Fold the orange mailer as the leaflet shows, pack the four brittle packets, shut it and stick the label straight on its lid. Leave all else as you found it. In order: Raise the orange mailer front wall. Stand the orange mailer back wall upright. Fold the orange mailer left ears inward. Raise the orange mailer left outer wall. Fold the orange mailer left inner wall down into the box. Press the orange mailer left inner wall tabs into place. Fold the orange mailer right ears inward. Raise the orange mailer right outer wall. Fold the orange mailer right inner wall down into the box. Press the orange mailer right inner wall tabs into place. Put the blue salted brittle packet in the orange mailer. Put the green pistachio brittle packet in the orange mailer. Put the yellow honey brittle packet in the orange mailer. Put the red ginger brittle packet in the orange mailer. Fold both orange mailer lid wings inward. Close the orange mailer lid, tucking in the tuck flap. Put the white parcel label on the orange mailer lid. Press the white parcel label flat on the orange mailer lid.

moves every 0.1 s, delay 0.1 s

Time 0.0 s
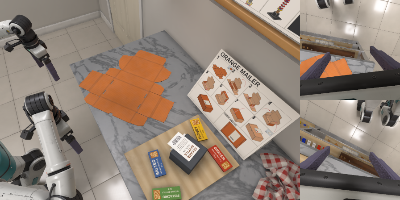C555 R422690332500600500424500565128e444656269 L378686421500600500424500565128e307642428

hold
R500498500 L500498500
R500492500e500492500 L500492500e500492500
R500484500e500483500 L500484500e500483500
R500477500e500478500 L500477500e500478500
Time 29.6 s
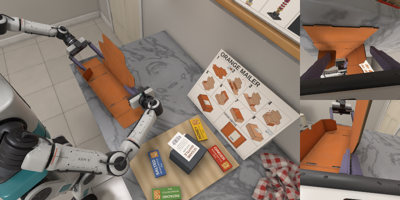C555 R471714422442534574578500562003e472684308 L425716461568551448560500580128e325646461

L499501492500510499500
L500500497
hold
hold
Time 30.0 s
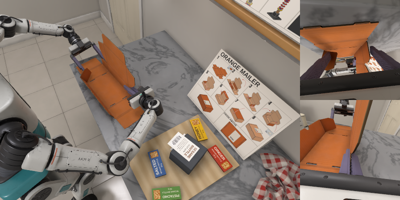C555 R471714422441534574578500562003e472684308 L425716458562550439570500571128e329647461

hold
L498501497499506500460
L495501494499512500460
L495501492500509500460
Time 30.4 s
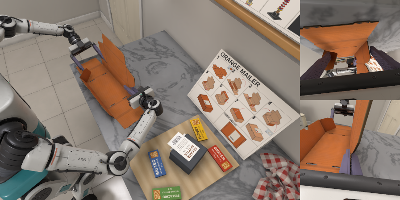C555 R471714422441534574578500562003e472684308 L425716458560550437573500569128e331648461

L495500492
L494500493500500500460
L496500493500500500460
L504500488500501500474e500493500
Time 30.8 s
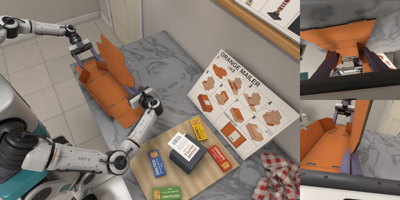C555 R470714422440534572577500564003e472684309 L422716454555550433578500563070e331648461

L511500482
L515500478
L516500478
L516500478
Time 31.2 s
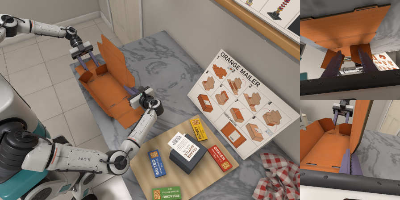C555 R471714422440534573577501563003e472684308 L427716447554550432578500562054e333646461

L515500480500500500500
L510500488
hold
L500500499
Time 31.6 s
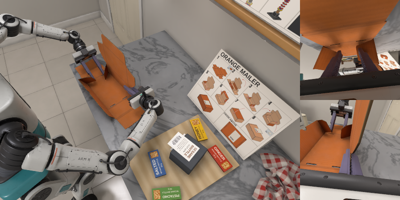C555 R471714422441534573578500563003e472684308 L432716440554550433578500562054e335645460

hold
hold
L500500500500500500540
L500500500500500500540
L500500500500500500540
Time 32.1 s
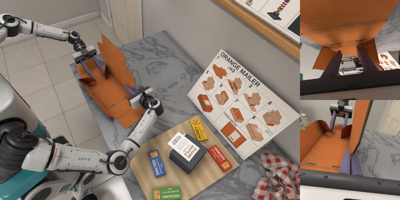C555 R471714422441534573578500563003e472684308 L431716440554550433578500563054e334645460

L500500500500500500540
L500500500500500500540
L500500500500500500532
hold
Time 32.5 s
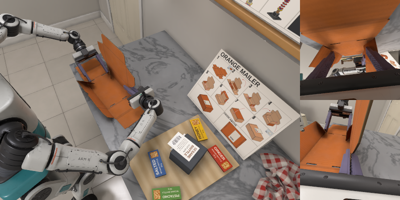C555 R471714422441534573578501563003e472684308 L431716440554550432578500562118e335645460

hold
hold
hold
L486499519501500501507
L472498537503500502500
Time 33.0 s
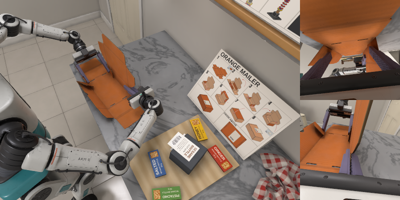C555 R471714422442534574578500562003e472684308 L429716443553551432579500562128e334645460

L464497544503499502500
L464496539
L464496533
L463497528499500500500
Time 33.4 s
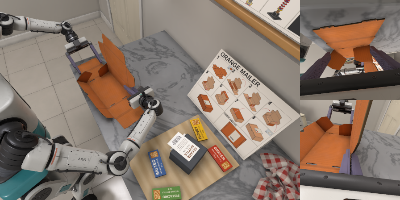C555 R471714422441534574578500562003e472684308 L413714460553553434578500563128e326644462

L458498522499499500500e479498502
R500499500 L453499517499499500500
R501495499502500501500 L453499514499499499500
R503489497505500503500 L458500512499499499500
